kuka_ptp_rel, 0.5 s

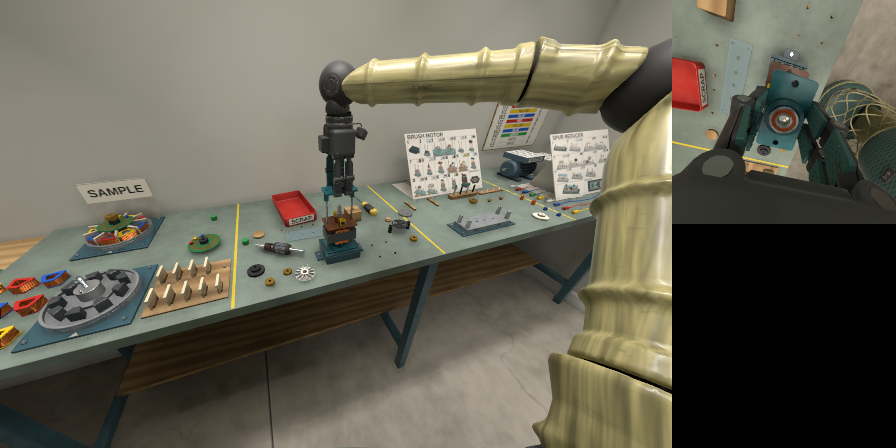R joints 141 40 57 102 127 88 -43, 679 -184 235, 0 -1 -100, -100 -6 0, 47. Torso joints 429. Base. Head -15 33. Camera 136 -25 478, 81 -22 -54, -27 -96 0

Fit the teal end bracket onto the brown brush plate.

PTP_REL {A1 -0.52, A2 0.24, A3 -0.34, A4 0.85, A5 -0.63, A6 -0.97, A7 0.37}
GRIP(39.5)
